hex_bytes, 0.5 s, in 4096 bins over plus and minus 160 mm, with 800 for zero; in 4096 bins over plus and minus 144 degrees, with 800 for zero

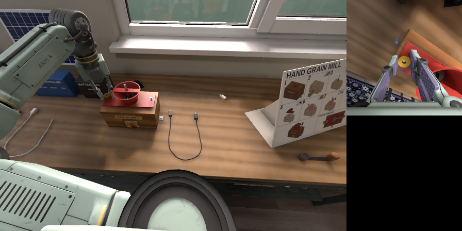R -267 395 415, 0 100 0, 88 0 47, 26. Base. Camera 1341, 0 79 61, 100 0 0

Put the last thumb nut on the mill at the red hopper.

7F27F96EB800800800BD2800800800
